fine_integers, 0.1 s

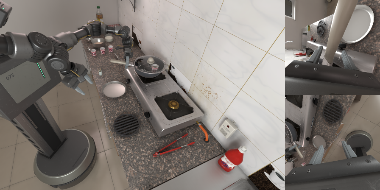R 420 80 348, 14 34 -93, -7 -93 -35, 59. L 410 567 182, 31 -73 -61, -37 50 -78, 62. Camera 862 -353 866, -22 68 -70, 93 36 6
41975,7964,34830,-27800,1358,-1839,5900,40954,56653,18241,-7457,26182,-13262,6192

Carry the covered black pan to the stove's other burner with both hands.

41980,7950,34828,-27801,1358,-1843,5900,40958,56563,18532,-7419,24515,-15355,6192
